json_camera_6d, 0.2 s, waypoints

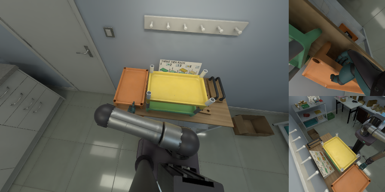R -100 80 953, 13 -86 49, 1 49 87, 44, tips 15 18 124, 21 77 125, 4 77 125, -13 78 122, -28 79 109. Base. Camera 958, 0 -48 -87
{"arm": {"position": [-0.100, 0.080, 0.953], "rotation": [0.991, 0.112, -0.071, 0.006, 0.494, 0.869], "gripper": 0.044, "thumb": [0.015, 0.018, 0.124], "index": [0.021, 0.077, 0.125], "middle": [0.004, 0.077, 0.125], "ring": [-0.013, 0.078, 0.122], "little": [-0.028, 0.079, 0.109]}, "base": [0.000, 0.000, 0.000]}

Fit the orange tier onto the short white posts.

{"arm": {"position": [-0.096, 0.055, 0.968], "rotation": [0.991, 0.111, -0.070, 0.006, 0.495, 0.869], "gripper": 0.045, "thumb": [0.015, 0.017, 0.124], "index": [0.021, 0.076, 0.125], "middle": [0.004, 0.076, 0.125], "ring": [-0.013, 0.079, 0.122], "little": [-0.028, 0.079, 0.109]}, "base": [0.000, 0.000, 0.000]}
